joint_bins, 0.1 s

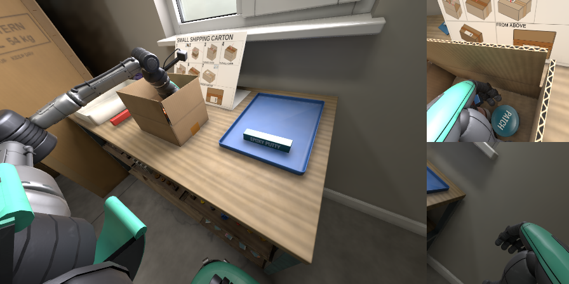R joints 52 63 -17 121 54 -72 28, 587 -271 131, 26 4 -96, 95 16 26, 61, tips 15 9 124, 21 85 125, 4 85 126, -12 85 122, -27 87 109. L joints 119 87 -94 100 80 -79 62, 527 464 73, -8 -34 -94, -68 -67 30, 68, tips 15 -5 124, 24 -88 125, 6 -89 126, -10 -41 64, -21 -39 58. Torso joints 120. Base. Head 34 31. Camera 204 51 372, 52 49 -70, 54 -82 -17

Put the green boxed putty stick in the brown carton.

128 128 128 128 128 128 128 162 128 128 128 128 128 128 128 128 128 128 128 128 128 128 128 134 123 138 122 131 113 125 183 128 128 128 128 128 128 128 128 128 128 128 129 128 128 128 128 128 128 128 128 128
